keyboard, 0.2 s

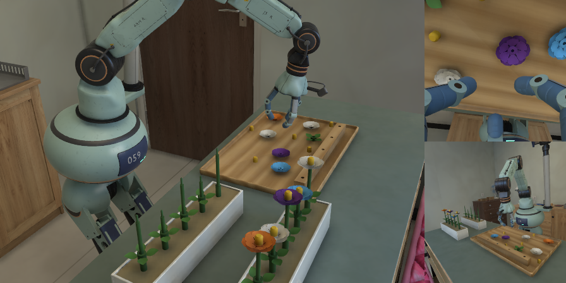R 191 581 1243, -22 98 5, -71 -12 -69, 46, tips 0 -31 146, 27 16 146, -27 15 147. Base. Camera 699, -2 46 89, 100 3 0

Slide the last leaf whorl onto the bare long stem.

> d34 f15 w23 q4 j1
